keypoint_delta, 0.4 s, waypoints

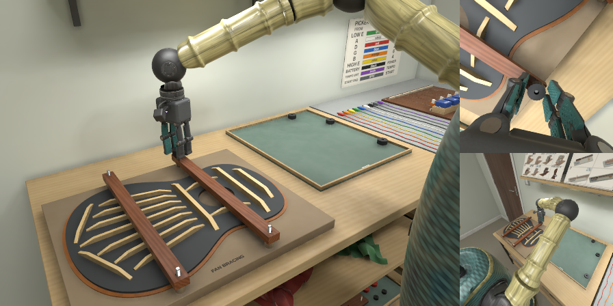R -157 421 883, 0 100 0, -79 0 61, 38. Base. Camera 501, -1 45 90, 100 2 0

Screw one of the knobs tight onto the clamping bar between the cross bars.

R500500500474500535526500464 B500500500
